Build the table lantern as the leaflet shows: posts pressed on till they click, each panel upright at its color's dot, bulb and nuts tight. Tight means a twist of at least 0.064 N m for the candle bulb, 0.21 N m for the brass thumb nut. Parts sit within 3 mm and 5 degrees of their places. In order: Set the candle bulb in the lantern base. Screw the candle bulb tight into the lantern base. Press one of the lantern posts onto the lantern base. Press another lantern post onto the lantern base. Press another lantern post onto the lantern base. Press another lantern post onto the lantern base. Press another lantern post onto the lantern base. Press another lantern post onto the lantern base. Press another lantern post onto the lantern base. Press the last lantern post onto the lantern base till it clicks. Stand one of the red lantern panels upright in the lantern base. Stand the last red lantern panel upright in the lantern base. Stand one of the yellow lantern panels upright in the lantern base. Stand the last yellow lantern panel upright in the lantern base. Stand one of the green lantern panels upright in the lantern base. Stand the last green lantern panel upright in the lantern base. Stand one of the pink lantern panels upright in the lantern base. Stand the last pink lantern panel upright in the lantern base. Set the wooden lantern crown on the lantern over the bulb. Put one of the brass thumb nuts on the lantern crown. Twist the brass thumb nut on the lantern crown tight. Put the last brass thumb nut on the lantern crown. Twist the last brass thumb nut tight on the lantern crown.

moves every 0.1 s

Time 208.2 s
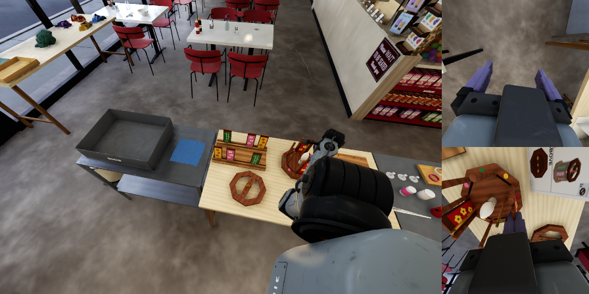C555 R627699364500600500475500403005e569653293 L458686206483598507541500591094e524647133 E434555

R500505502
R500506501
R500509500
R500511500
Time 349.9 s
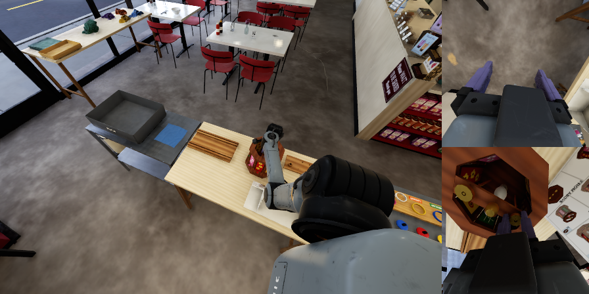C555 R570711390500600500517500402025e555646303 L458680207483598507540500592094e525641135 E434555

R500500500500554500500
R500500500500553500500
R500500500500553500500
R500500500500554500500
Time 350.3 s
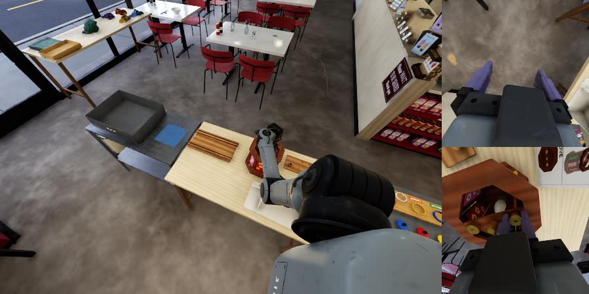C555 R569711390500600500439500421025e552644307 L458680207483598507540500592094e525641135 E434555

R500500501500555500500
R500500501500554500500
R500500501500554500500
R500500501500554500500e482489518
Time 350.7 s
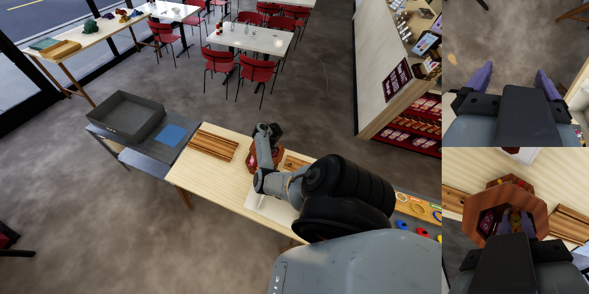C555 R569711390500600500400500493025e546641315 L458680207483598507540500592094e525641135 E434555

R500500501500554500500
R501500501500554500500
R501500501500554500500e480486516
R501500501500554500500
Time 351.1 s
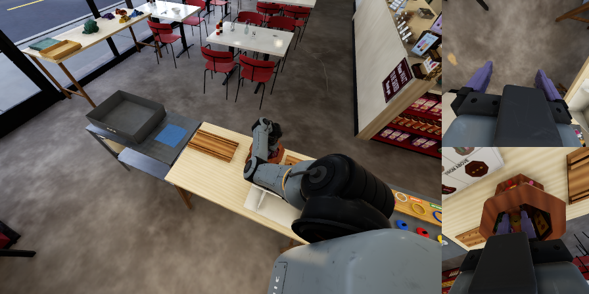C555 R569711390500600500428500569025e537635322 L458680207483598507540500592094e525641134 E434555

R501500501500541500500
R501500500500519500500
hold
hold
R501500500500500499514
